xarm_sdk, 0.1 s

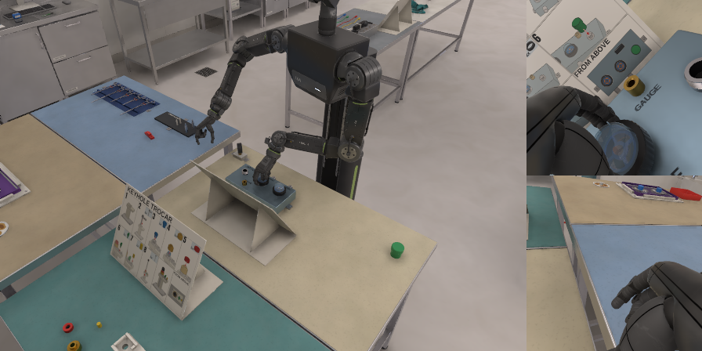R 439 -332 160, 22 41 -88, 88 -47 0, 32, tips 13 8 104, 13 70 105, 5 37 62, -8 34 55, -18 33 50. L 326 -43 72, 0 0 -100, -99 -10 0, 54, tips 13 -7 105, 20 -73 105, 5 -73 105, -8 -34 55, -18 -33 50. Base. Camera 1054 987 1154, -44 -62 -64, -81 59 -2
right.set_servo_cartesian([439.3, -332.1, 160.1, -180.0, -27.9, 62.0])
right.set_gripper_position(341)
right.move_thumb(13.1, 8.5, 104.3)
right.move_index(12.6, 70.0, 105.4)
right.move_middle(5.4, 36.8, 62.0)
right.move_ring(-8.1, 34.2, 55.2)
right.move_little(-18.3, 32.6, 49.7)
left.set_servo_cartesian([326.2, -43.4, 71.6, 179.7, 0.1, -84.3])
left.set_gripper_position(569)
left.move_thumb(13.1, -6.7, 104.6)
left.move_index(19.6, -73.4, 105.5)
left.move_middle(5.5, -73.2, 105.1)
left.move_ring(-8.2, -33.9, 55.1)
left.move_little(-18.0, -32.8, 49.6)
base.move(0.0, 0.0, 0.0)

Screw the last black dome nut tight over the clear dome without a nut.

right.set_servo_cartesian([439.2, -332.0, 160.3, -180.0, -27.8, 62.0])
right.move_thumb(13.1, 8.1, 104.4)
right.move_index(12.6, 70.6, 105.4)
right.move_middle(5.4, 36.8, 62.1)
right.move_ring(-8.2, 34.2, 55.3)
right.move_little(-18.1, 32.9, 49.2)
left.set_servo_cartesian([326.2, -43.6, 71.1, 179.7, 0.1, -108.8])
left.set_gripper_position(399)
left.move_thumb(14.1, -27.7, 102.6)
left.move_index(19.6, -63.4, 105.4)
left.move_middle(4.6, -63.4, 104.4)
left.move_ring(-8.2, -33.9, 52.1)
left.move_little(-17.0, -32.8, 47.7)
base.move(0.0, 0.1, 0.0)
